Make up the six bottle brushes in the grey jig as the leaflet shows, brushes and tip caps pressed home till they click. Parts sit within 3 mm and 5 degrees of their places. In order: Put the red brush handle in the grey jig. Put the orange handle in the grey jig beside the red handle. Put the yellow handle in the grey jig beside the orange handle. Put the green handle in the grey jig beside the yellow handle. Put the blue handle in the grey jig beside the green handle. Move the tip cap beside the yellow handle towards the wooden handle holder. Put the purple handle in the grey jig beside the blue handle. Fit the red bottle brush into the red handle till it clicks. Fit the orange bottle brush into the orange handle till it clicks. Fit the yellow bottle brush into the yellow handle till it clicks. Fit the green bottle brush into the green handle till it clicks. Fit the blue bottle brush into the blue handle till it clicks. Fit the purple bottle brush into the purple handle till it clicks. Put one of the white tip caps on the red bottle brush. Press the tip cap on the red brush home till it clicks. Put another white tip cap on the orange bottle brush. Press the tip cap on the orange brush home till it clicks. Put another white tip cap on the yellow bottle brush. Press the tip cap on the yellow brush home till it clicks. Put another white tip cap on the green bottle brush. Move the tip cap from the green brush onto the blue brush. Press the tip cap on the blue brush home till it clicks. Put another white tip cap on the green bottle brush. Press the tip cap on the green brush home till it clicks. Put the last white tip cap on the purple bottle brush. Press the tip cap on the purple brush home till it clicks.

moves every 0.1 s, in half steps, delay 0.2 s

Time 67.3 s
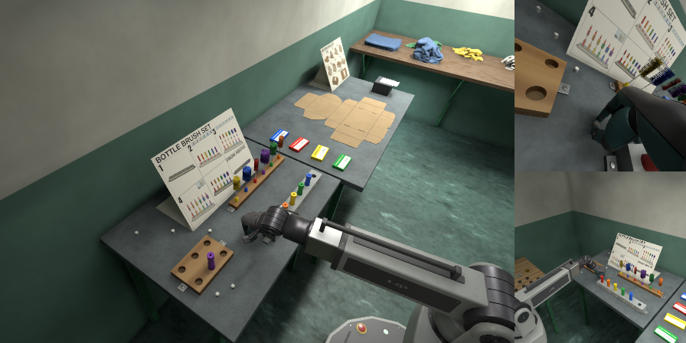C542 R506719405500600500449500586000t515537622i516563622m507532574r492529567l482531559e546669373

Rt500487500i500510500m500502506r500501507l500500506
Ri500507500m500501505l500500505
Ri500503500m500501503r499502507l500502507
Rm500501503l500502507
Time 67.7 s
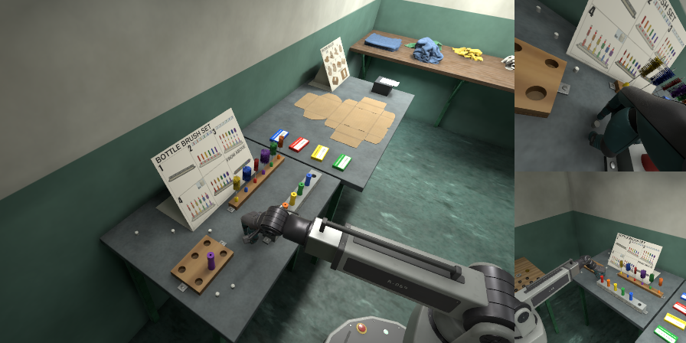C542 R505719405500600500449500586014t515525622i515572623m507534579r492530573l482531564e546669373

Rm500501503
Rm500501503l500501502
R499490501m500501503l500500502
R499472501500498500500m499501503
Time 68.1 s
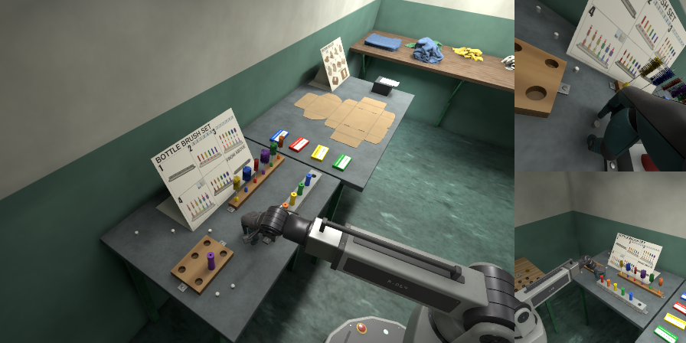C542 R505719405500600500449500586017t515523622i515573623m507535583r491531578l482532569e546669373

R490458493500496500500
R475448477500494500500m500501502
R460446461500490500500
R448452447500488500500
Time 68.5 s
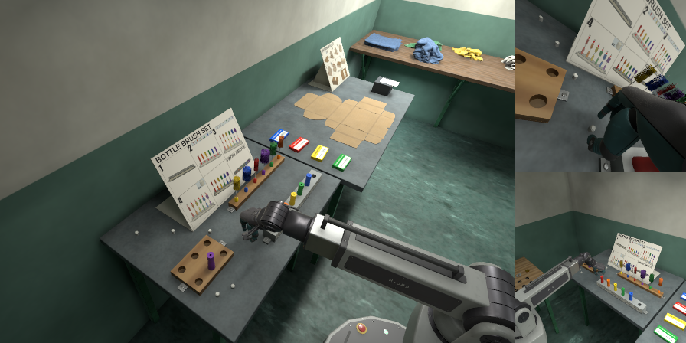C542 R503711402500600500447500585017t515522622i515573623m506536585r491531578l482532570e544662371

R441458440500486500500m500500501
R438462437500484500500
R440462436499484501500
R442458439499484501500
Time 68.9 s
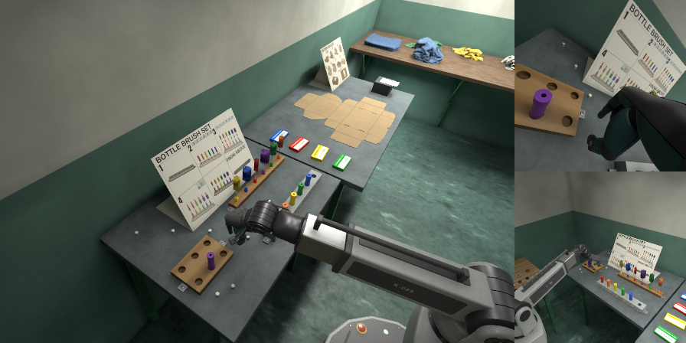C542 R490701389501600501438500579017t515522622i515573623m507537587r491531578l482532570e534654362

R451458448499486501500
R463458461499488501500
R475474474499492501500
R484498480500494500500
